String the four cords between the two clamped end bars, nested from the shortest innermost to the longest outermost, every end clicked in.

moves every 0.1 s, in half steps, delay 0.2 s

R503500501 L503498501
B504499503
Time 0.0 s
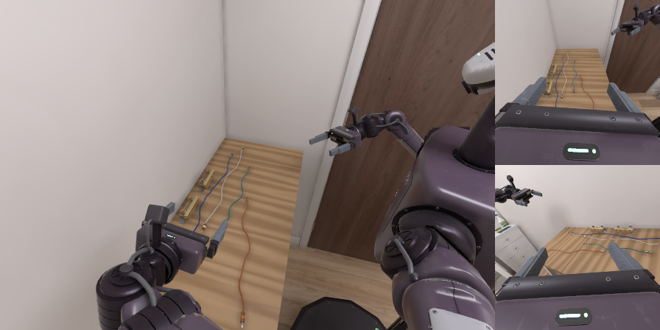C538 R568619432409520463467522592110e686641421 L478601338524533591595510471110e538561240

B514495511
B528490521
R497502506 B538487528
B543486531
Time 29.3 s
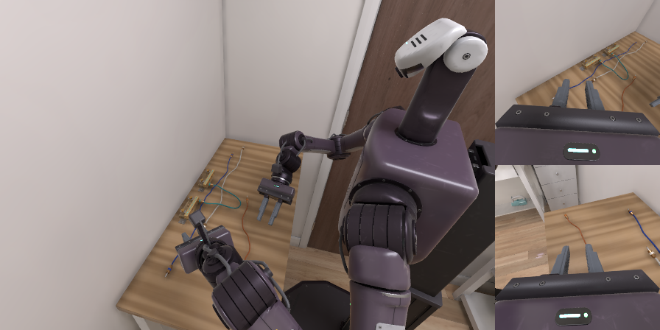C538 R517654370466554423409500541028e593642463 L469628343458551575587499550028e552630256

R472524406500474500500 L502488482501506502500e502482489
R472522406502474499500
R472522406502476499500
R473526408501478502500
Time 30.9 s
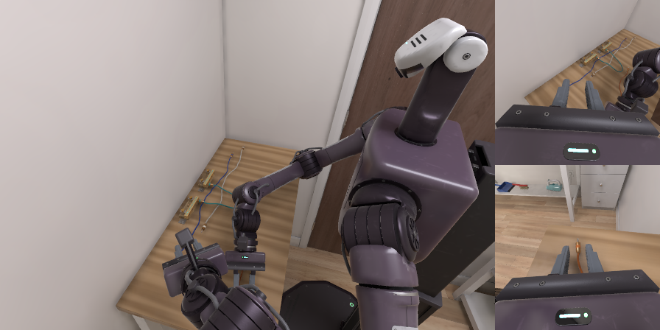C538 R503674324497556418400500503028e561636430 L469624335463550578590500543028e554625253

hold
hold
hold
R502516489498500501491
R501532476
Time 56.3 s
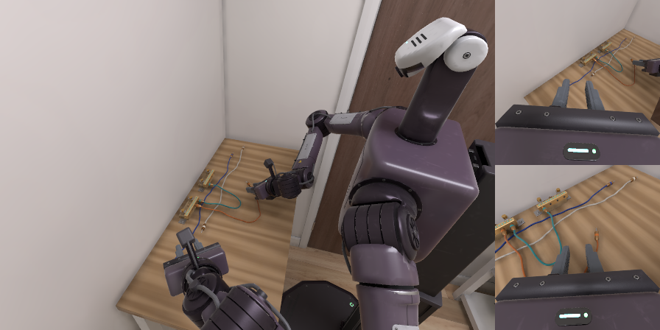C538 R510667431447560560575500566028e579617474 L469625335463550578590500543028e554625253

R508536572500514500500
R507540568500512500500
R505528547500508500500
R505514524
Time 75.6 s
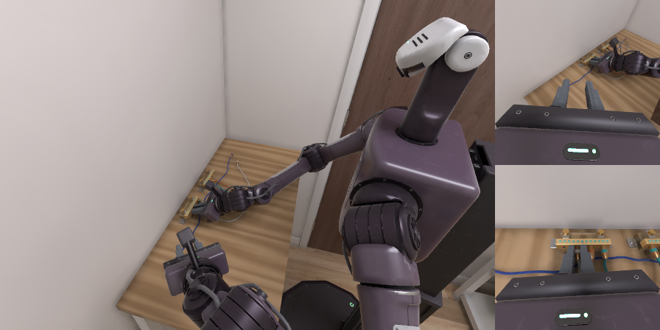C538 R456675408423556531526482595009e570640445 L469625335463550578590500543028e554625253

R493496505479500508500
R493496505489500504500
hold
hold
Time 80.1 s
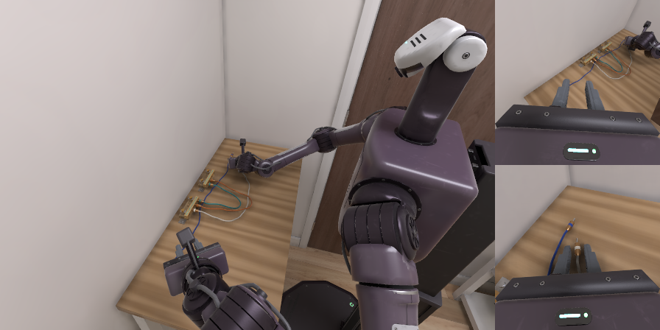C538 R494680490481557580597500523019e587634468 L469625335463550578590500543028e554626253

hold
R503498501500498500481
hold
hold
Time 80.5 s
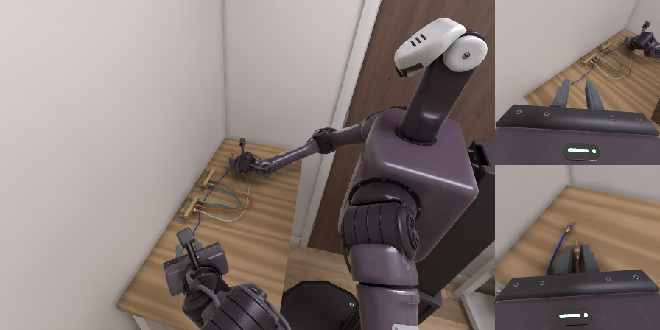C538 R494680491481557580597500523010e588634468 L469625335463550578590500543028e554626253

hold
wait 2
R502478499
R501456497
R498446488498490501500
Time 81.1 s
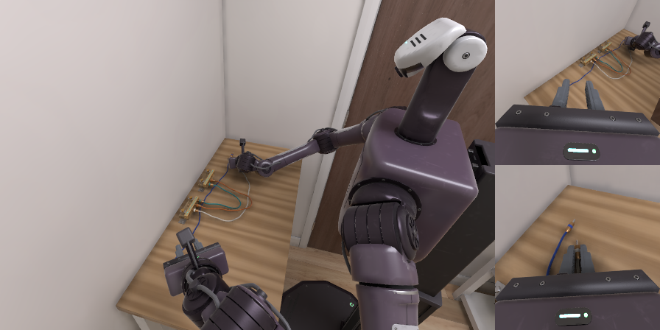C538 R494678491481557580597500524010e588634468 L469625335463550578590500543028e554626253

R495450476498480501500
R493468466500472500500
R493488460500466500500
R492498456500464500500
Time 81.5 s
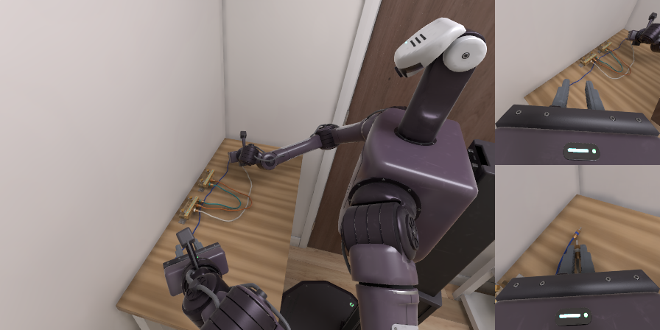C538 R492669486470557576593500536010e592632472 L469625335463550578590500543028e554626253

R490498457500466500500
R490496457500466500500e534532483
R492496458498464501500e539538479
R492498456498464501500e543536477
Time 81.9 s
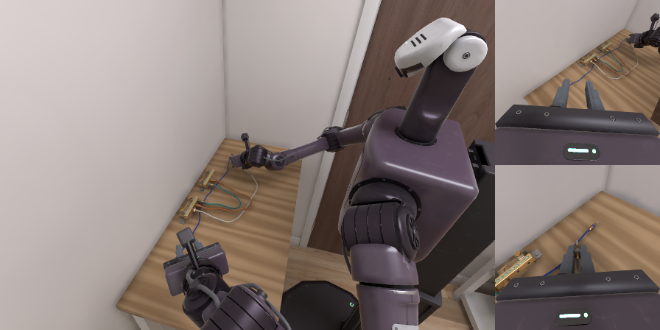C538 R489668476451558566580500560009e599637471 L469625335463550578590500543028e554626253

R492498458500466500500e537534475
R492498456500466500500
R492498456500464500500
R490496457498464501500
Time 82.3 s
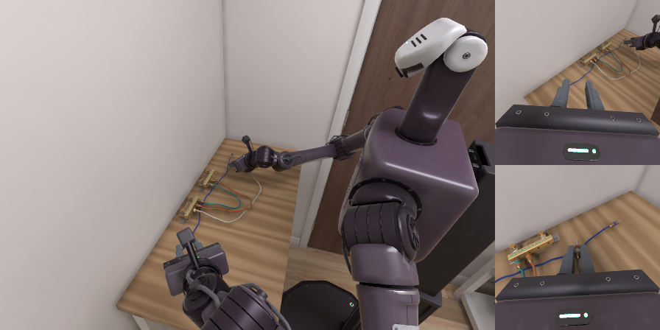C538 R487668467436558550561499579009e608644465 L469625335463550578590500543028e554626253

R492496456498464501500
R492498456500466500500
R487502460500468500500
R472518477498476501500
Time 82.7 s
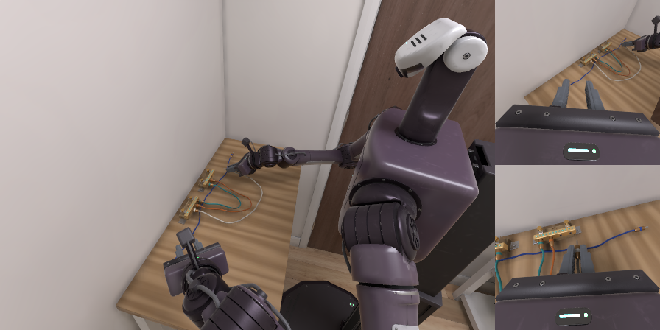C538 R485667457425558531538500592009e613649460 L469625335463550578590500543028e554626253

R459534494498486501500e470508484
R458534503500494500500e467504487
R470526505
R487512505
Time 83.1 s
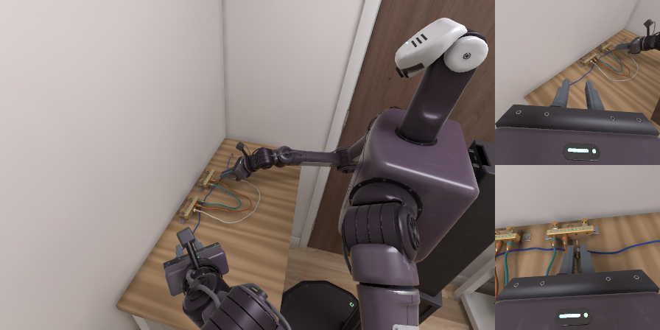C538 R476674454422559521526500596009e608651456 L469625335463550578590500543028e554625253

hold
hold
R503498501
hold
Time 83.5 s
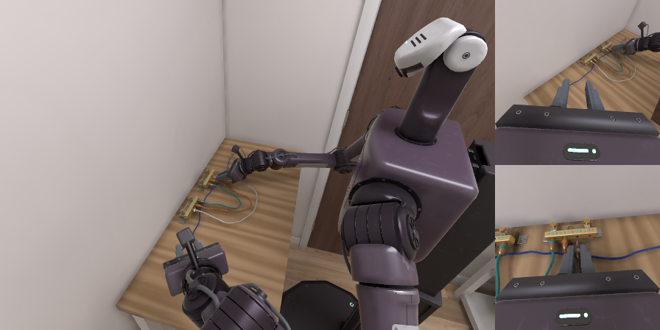C538 R475675454422558521526500596009e607651456 L469625335463550578590500543028e554626253

hold
hold
R503498501
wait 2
R498500505
R494500507
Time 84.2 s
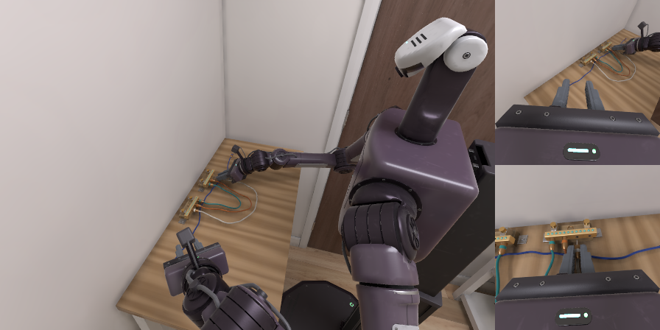C538 R474675455422558522526500596009e607651456 L469625335463550578590500543028e554625253

R493498505
R493496503498498501500
R493498503491498504500
R494500502482500505500
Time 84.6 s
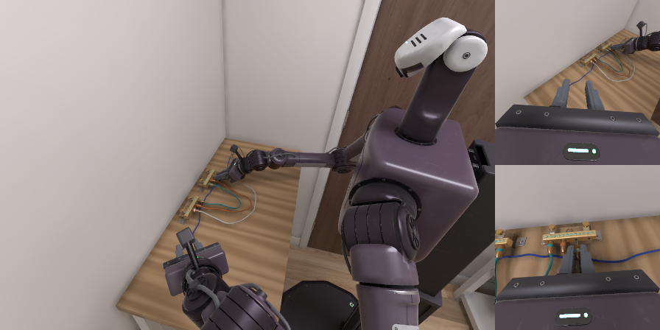C538 R472675456422558521526500597010e605651456 L469625335463550578590500543028e554625253

R495500504477502507500
R493500505473502508500
R489498504475500508500
R489498504482500505500
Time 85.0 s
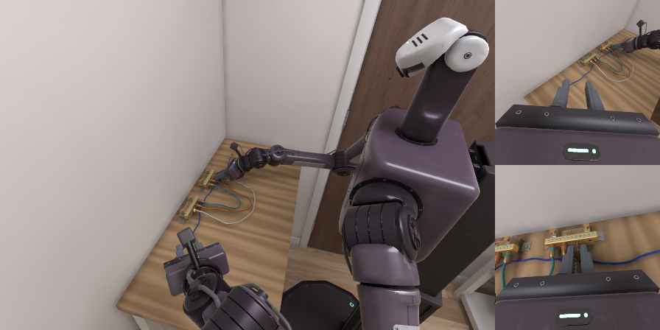C538 R471675456419557511526517595009e605652453 L470624335463550578590500543028e554625253

R491498504503500501500
R491498504524502495500e487494505
R491496504534502493500e485490510
R491496504534500493500
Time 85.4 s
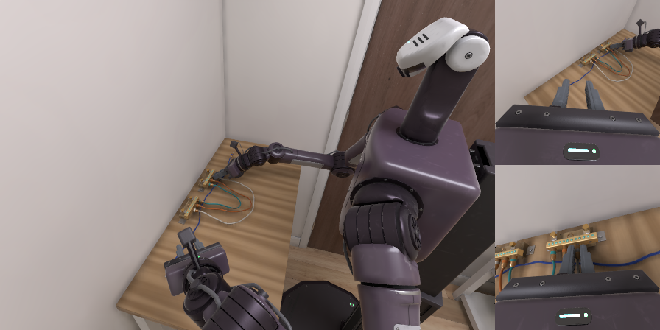C538 R470675456420558512526516595010e603652453 L470624335463550578590500543028e554625253

R491496504534498493500
R489496504534498493500
R491496504534500493500
R493496503530500495500
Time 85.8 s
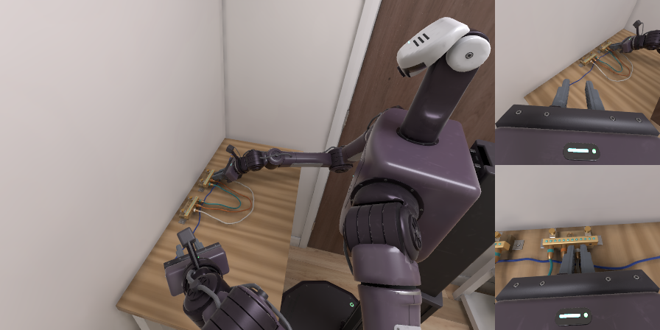C538 R469675456424559527526489596009e600648457 L470624335463550578590500543028e554625253

R494496502504498500500
R493496503479498508500
R493496505468500512500
R491496505468500512500e510524470
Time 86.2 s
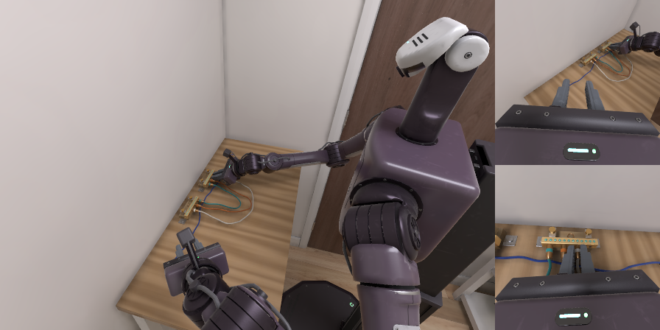C538 R469675456425558530525484595009e599647458 L470624335463550578590500543028e554625253

R493496505479500508500
hold
hold
hold
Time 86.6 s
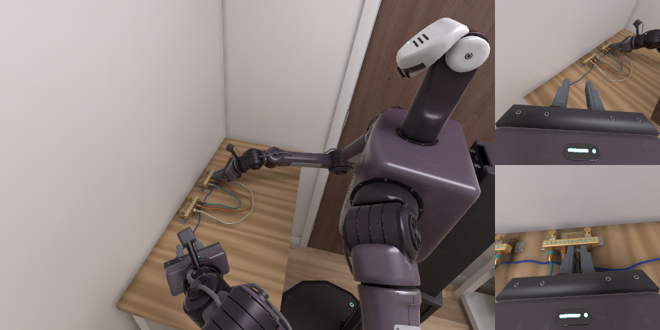C538 R469675456422559521525500597009e601651454 L470624335463550578590500543028e554625253

R499498503
R504498500501502502510
R504498500501502502507
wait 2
R504498500
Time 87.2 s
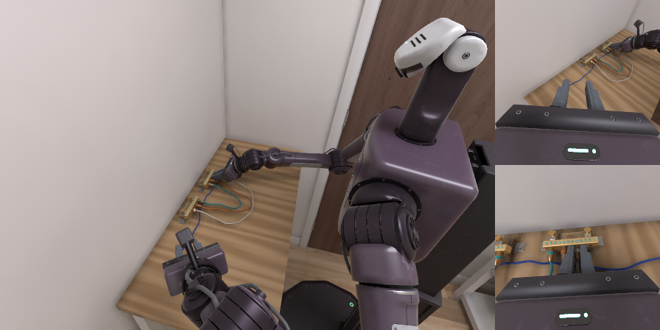C538 R469675456422558521526500596010e602651455 L469625335463550578590500543028e554626253

hold
hold
hold
hold
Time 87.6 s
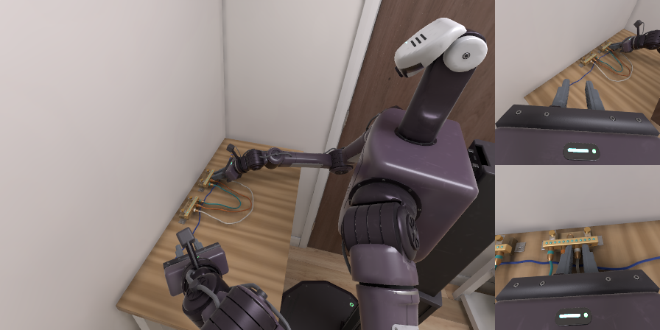C538 R469675456422558521526500596016e602651455 L469625335463550578590500543028e554626253

hold
R504498500
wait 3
R506476500
R511454500500500500511
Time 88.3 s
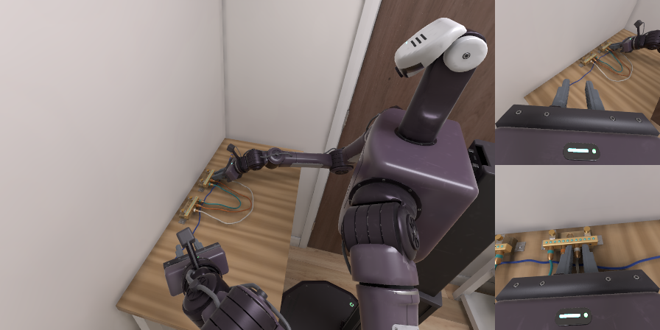C538 R470675456422558521526500596016e603651455 L469625335463550578590500543028e554626253

R516444507500508500500
R519448516500520500500
R516466524501528502500
R512490530501532502500
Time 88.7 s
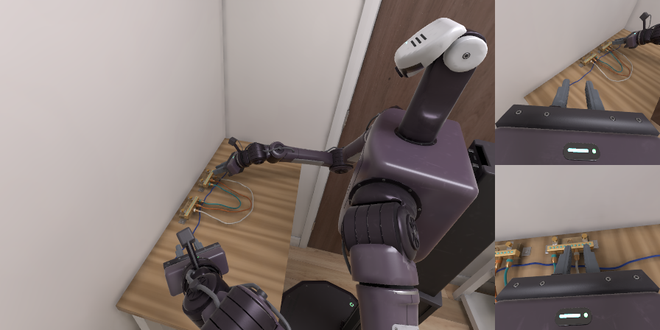C538 R472664458423558527533500594027e602650456 L469625335463550578590500543028e554626253

R511500534500536500500
R511502534500536500500
R513500534501536502500
R513500534501536502500
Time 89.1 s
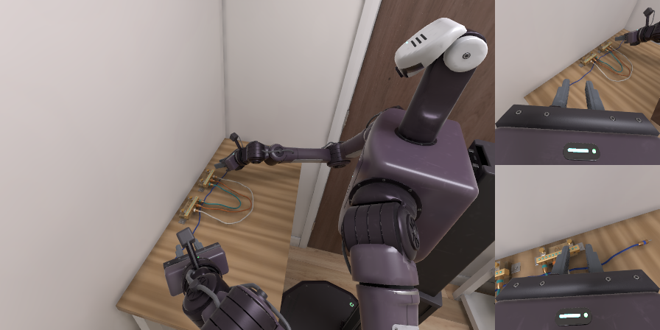C538 R474664464433558546556500583027e598645461 L469625335463550578590500543028e554626253

R513500534500536500500
R512500532500536500500
R512500532502536499500
R512500532502536499500
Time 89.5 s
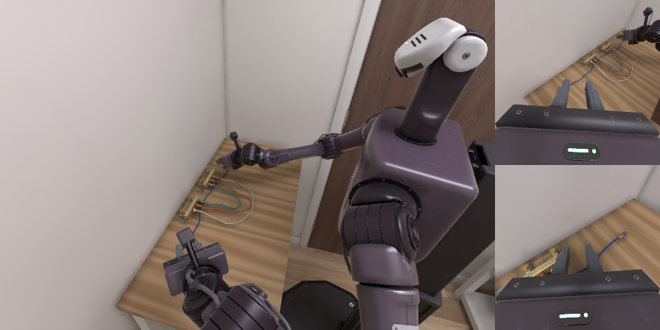C538 R477664472447557563577501564027e590638466 L469625335463550578590500543028e554626253

R512498532501536502500
R512498532500536500500
R512500532500536500500
R512500532500536500500
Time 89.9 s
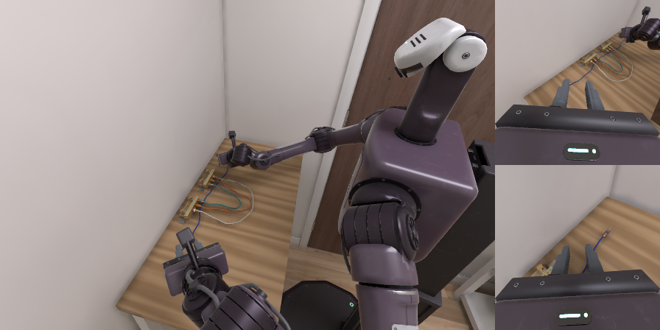C538 R479664479466557575591500541027e581632466 L469625335463550578590500543028e554626253

R512500532502534499500
R512500532502534499500
R514500531500536500500
R514498531500536500500
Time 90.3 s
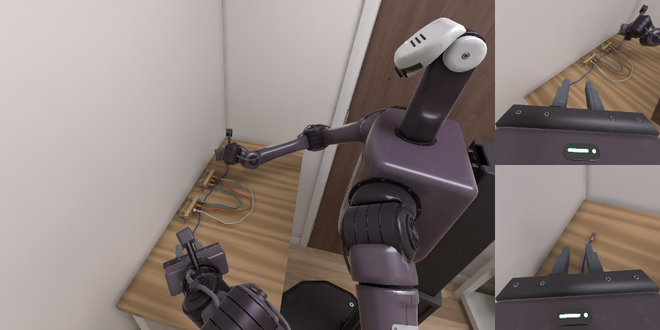C538 R481665486488556582599500515027e573628463 L469625335463550578590500543028e554626253

R512498532500536500500e455486462
R512502532501534502500e453486456
R512516532502530499500e460494453
R515530533502526499500e466498451
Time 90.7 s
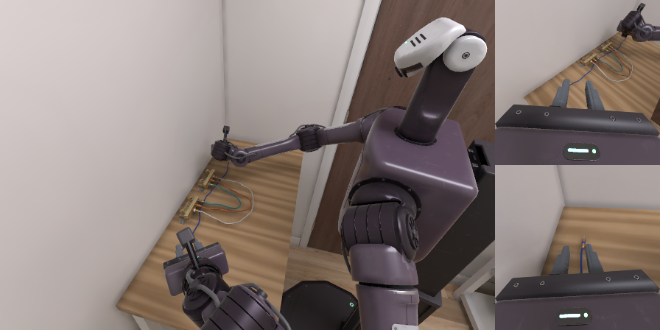C538 R483665493510556582599500488027e564625455 L469625335463550578590500543028e554625253

R512538525500514500500e478504459
R510538515
R507522506
hold
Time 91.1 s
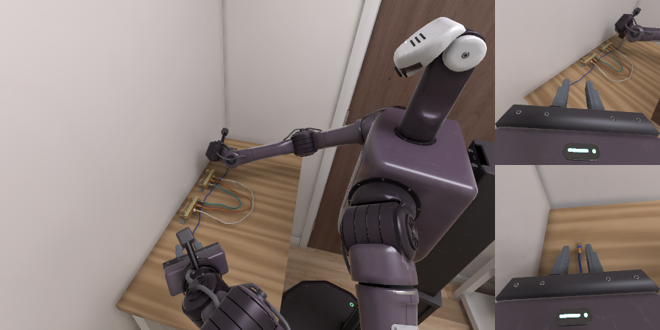C538 R485673498521555581597500475027e560626448 L469625335463550578590500543028e554626253

hold
hold
R507516512500500500491
R512532525
R515532528
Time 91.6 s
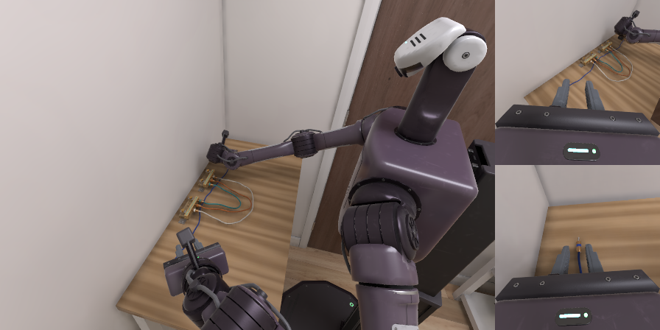C538 R485674499520555581597500476027e560626447 L469625335463550578590500543028e554626253

R513520527501502502500
R509508518
hold
hold
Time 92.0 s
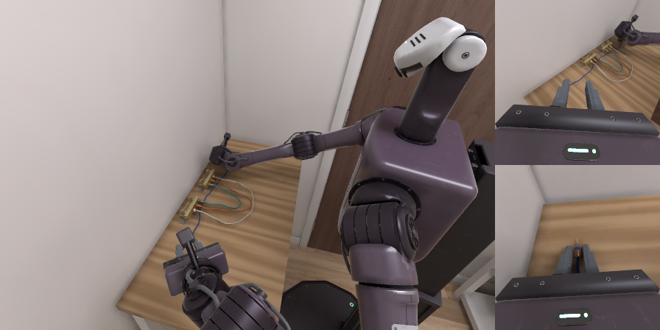C538 R487680504521555581597500475018e560627446 L469625335463550578590500543028e554626253

R506500504500500500481
hold
hold
hold
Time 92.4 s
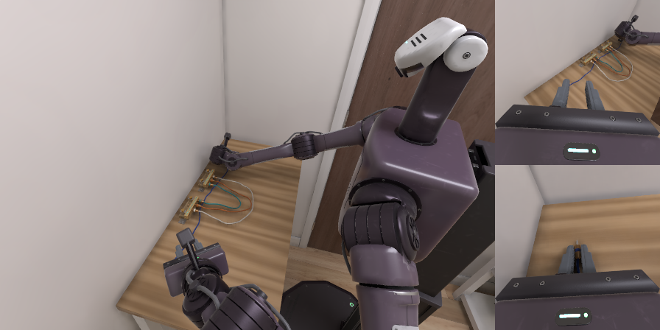C538 R487680505521555581597500475010e560627446 L469625335463550578590500543028e554625253

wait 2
R503478503
R507456502500498500500
R523446493500492500500
R543450483500486500500
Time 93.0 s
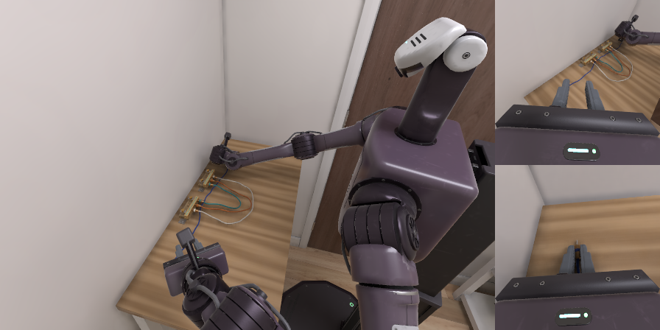C538 R487677505521555581597500475010e562627450 L469625335463550578590500543028e554626253

R560466477500480500500
R572484470500476500500e579492577
R583498466500472500500e583484571
R588500462499470498500
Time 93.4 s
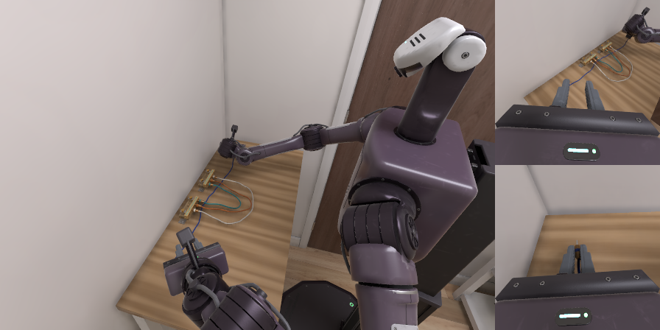C538 R497668501510555583599501488010e579626469 L469624335463550578590500543028e554626253

R592498460499468498500
R592498460500468500500
R588498462500468500500
R577498462500466500500
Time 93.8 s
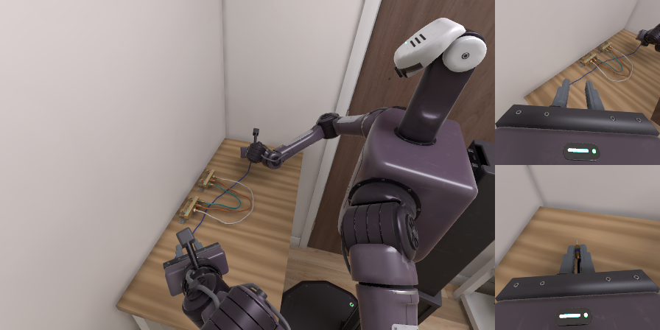C538 R516668492490555583599500512010e599618483 L469625335463550578590500543028e554626253

R564498460500464500500
R547498460500464500500e551448517
R530498461500464500500
R511500462499466498500
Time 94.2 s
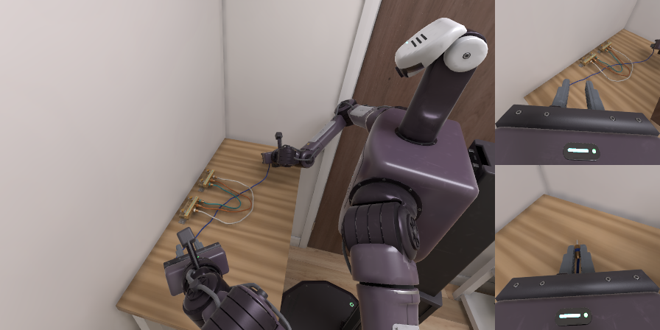C538 R531668484469555577593500538010e615606489 L470624335463550578590500543028e554626253

R495500459497466499500
R476500460498464501500
R460498464500464500500
R445498468500466500500
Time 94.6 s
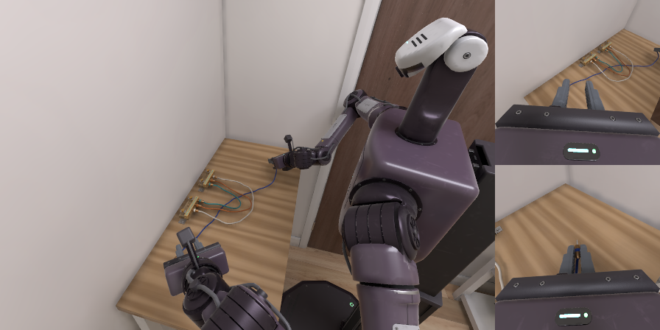C538 R532668475450556566580500561010e621603490 L469625335463550578590500543028e554625253

R433498470498466501500
R418500470498464501500
R407500470500464500500
R400500470500464500500e449522496
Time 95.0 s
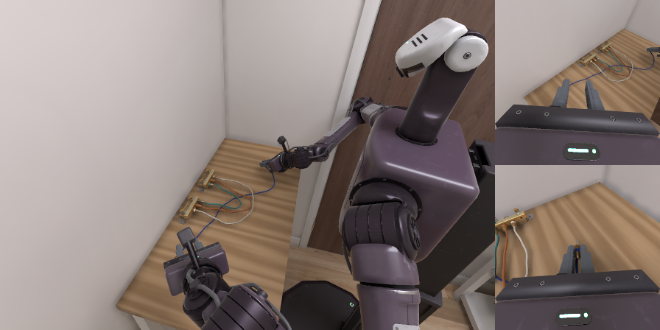C538 R518667468434556551561500579010e625611487 L470624335463550578590500543028e554625253

R399500471498464501500
R399500472498466501500
R407506476498472501500
R421518490500482500500
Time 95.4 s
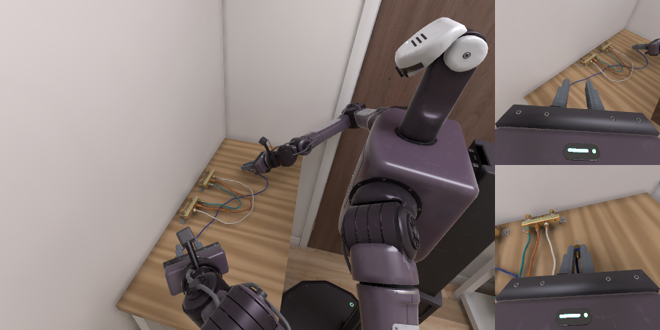C538 R496668462423556531538500593010e613616486 L469625335463550578590500543028e554625253

R437528503500490500500
R454530509
R469522510
R485510506
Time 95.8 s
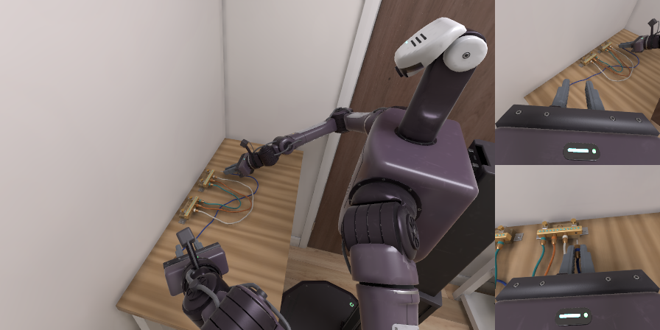C538 R479673460420557521526500597010e603620483 L469625335463550578590500543028e554625253

hold
hold
hold
R494500502
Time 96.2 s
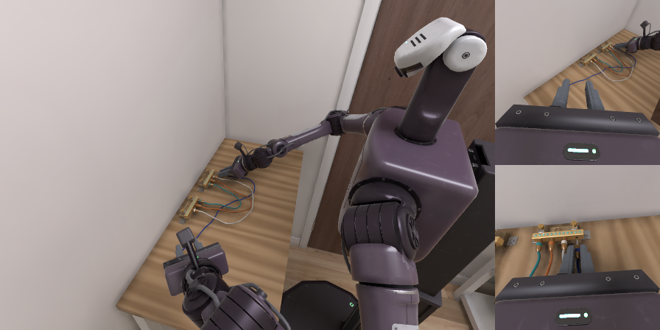C538 R476675461420556521526500597010e601621482 L469625335463550578590500543028e554626253

R489498504498498501500
R491498504490498502500
R495498504482500505500
R495498504477500507500
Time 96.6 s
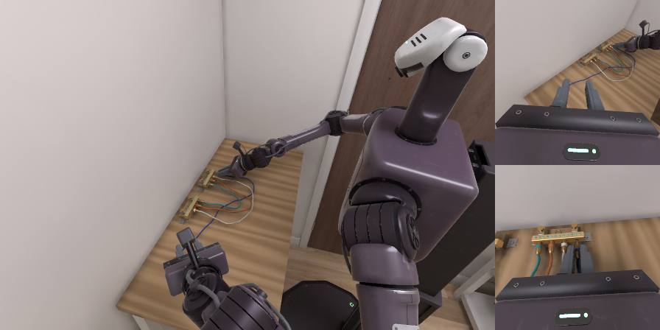C538 R474675461420557519525503597010e600621482 L469625335463550578590500543028e554625253

R493498505475500508500
R491496504477500507500
R487496505482500505500
R489496504503500501500
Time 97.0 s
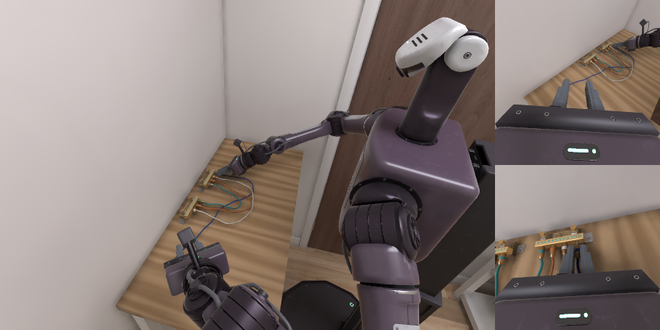C538 R473675462417556509524521595010e602622482 L470624335463550578590500543028e554625253

R493496503524500495500
R493496503534502493500
R490496502534500493500
R490496502534500493500
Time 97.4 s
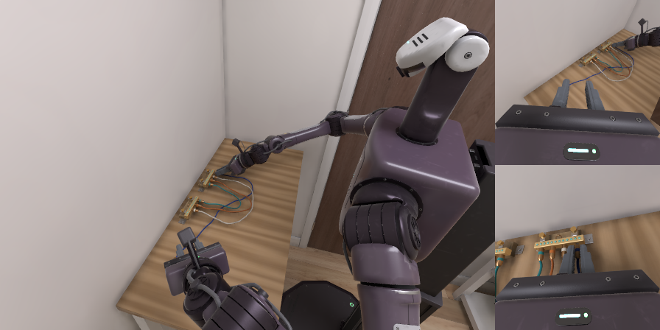C538 R472675462420557516525509596010e599621481 L470624335463550578590500543028e554625253

R491496504534500493500
R491496504534500493500
R491496504530500495500
R489496504507500502500
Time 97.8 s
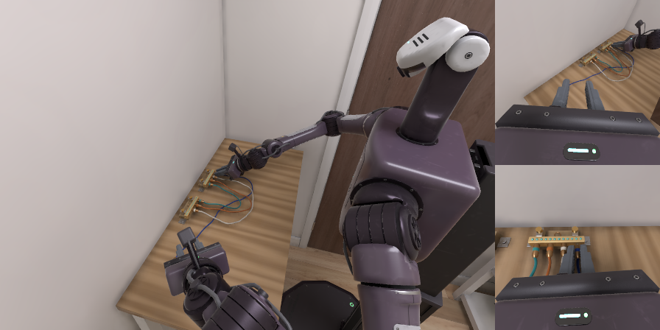C538 R472675462423557530525483595010e594620480 L470624335463550578590500543028e554625253

R489496504481498507500
R490496506468498510500
R493496505468500512500
R495496504481502507500
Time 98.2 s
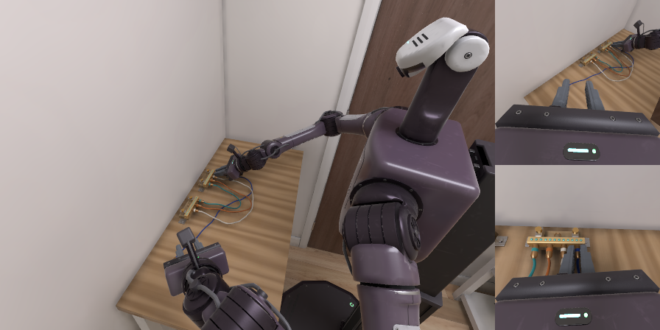C538 R471675462422558525524491597010e595621480 L469624335463550578590500543028e554625253

hold
R494496502499502503500
hold
hold
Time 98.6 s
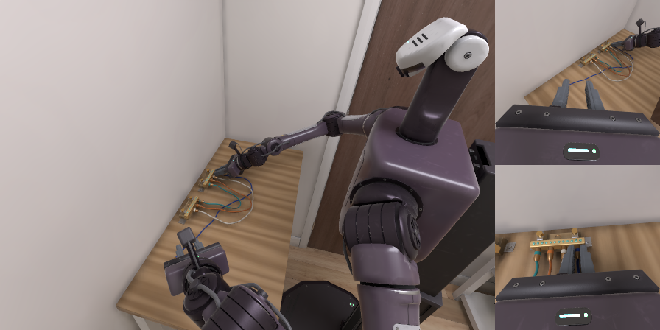C538 R471675462421558520525500597010e597621480 L470624335463550578590500543028e554625253

R501496502
R506498500501500502510
R506498500501500502507
hold
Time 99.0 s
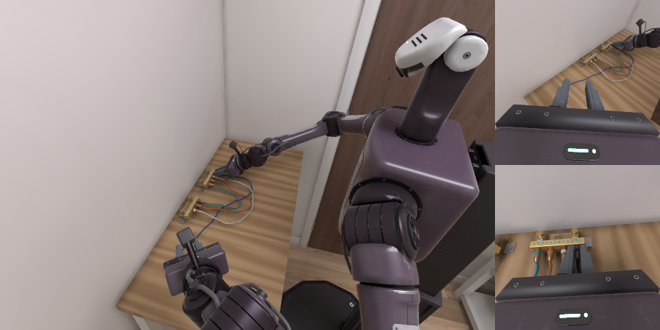C538 R471675462420557520525500597010e597621481 L469625335463550578590500543028e554625253

hold
hold
hold
hold
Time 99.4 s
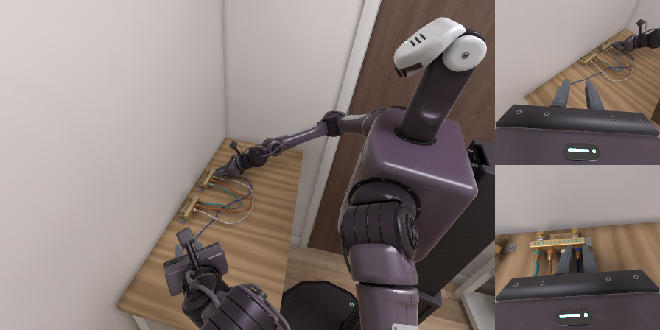C538 R471675462420557521525500597017e597621481 L469625335463550578590500543028e554626253

hold
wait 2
R508478499
R511456496500498500511
R508442482500490500500
